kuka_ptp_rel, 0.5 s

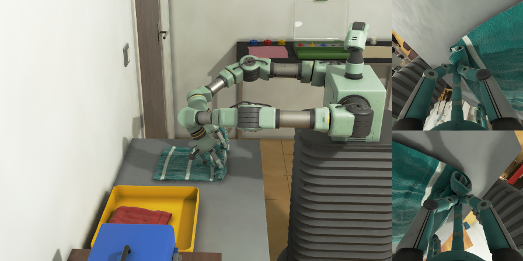R joints 96 10 -121 56 -83 110 6, 516 -92 848, -48 4 -88, -88 7 48, 4, tips 0 -8 146, 8 7 147, -10 7 147. L joints 93 3 -117 45 -93 120 -9, 530 77 848, -48 3 -88, 87 -7 -48, 4, tips 0 7 146, 8 -7 147, -9 -7 148. Torso joints 300. Base. Camera 445 1838 1891, 9 -89 -45, -100 -8 -2

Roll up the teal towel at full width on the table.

R: PTP_REL {A1 0.01, A2 0.12, A3 0.12, A4 0.29, A5 -0.10, A6 -0.46, A7 0.41}
R: GRIP(38.0)
L: PTP_REL {A1 -0.02, A2 -0.15, A3 -0.03, A4 0.02, A5 -0.20, A6 -0.35, A7 0.43}
L: GRIP(39.4)
